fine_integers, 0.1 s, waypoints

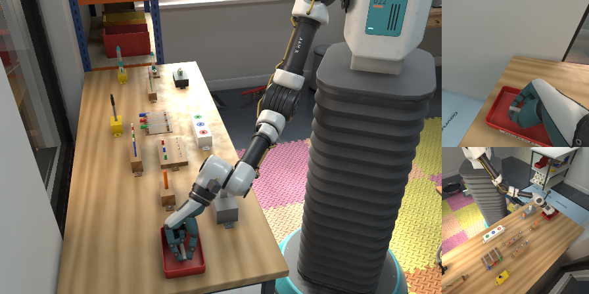R 626 -382 21, 48 31 -82, 53 -85 -1, 2, tips 15 34 124, 16 57 126, 7 44 65, -10 41 58, -22 41 52. Base. Camera 1201 -44 804, -76 -31 -57, -37 93 -1
62615,-38228,2118,-27314,-7874,-8573,151,1494,3400,12437,1586,5684,12591,672,4417,6461,-1035,4149,5755,-2159,4095,5204,0,0,0

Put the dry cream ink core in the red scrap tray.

62558,-38252,2119,-27397,-7890,-8440,1300,1491,2603,12437,1486,6641,12575,672,4417,6661,-1035,4049,6005,-2159,4095,5404,16,28,12
